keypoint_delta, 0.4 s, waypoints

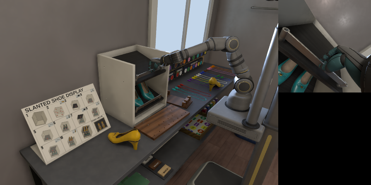R 82 435 1174, -29 90 32, -62 -43 66, 2, tips 12 31 104, 21 45 106, 6 46 106. Base. Camera 773, 1 45 89, 100 -2 0

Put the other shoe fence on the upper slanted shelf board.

R500500500512509487488492513t500491500i500512499m500510499 B500500500
